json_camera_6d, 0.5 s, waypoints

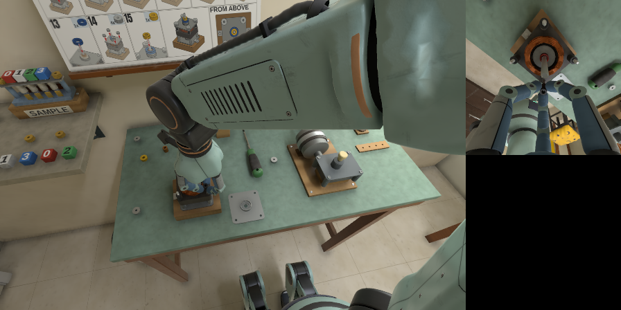R -64 71 496, 1 59 81, 90 -36 25, 9, tips 0 -12 147, 10 7 146, -12 6 146. Base. Camera 571, 0 -59 -81
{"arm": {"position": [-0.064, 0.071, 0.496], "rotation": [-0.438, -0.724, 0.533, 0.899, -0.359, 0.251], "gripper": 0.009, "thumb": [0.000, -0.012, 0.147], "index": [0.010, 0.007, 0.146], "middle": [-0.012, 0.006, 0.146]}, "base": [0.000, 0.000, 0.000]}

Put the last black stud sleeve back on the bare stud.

{"arm": {"position": [-0.064, 0.083, 0.513], "rotation": [-0.438, -0.725, 0.532, 0.899, -0.358, 0.252], "gripper": 0.000, "thumb": [0.000, -0.010, 0.146], "index": [0.009, 0.005, 0.145], "middle": [-0.009, 0.006, 0.145]}, "base": [0.000, 0.000, 0.000]}
